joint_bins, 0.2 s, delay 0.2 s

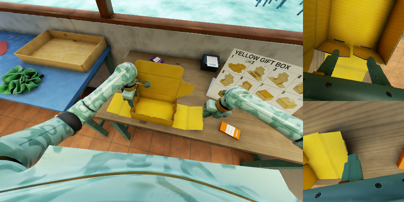R joints 36 55 -56 104 88 -85 73, 399 -273 48, 3 20 -98, -14 -97 -20, 0. L joints 36 19 -42 97 88 -137 0, 438 139 88, 0 0 -100, -99 11 0, 63. Torso joints 379. Base. Head 6 59. Camera 118 5 621, 52 5 -85, 10 -100 0

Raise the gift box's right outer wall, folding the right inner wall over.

120 125 137 123 145 149 103 0 128 128 128 128 128 128 129 146 128 128 128 128 128 128
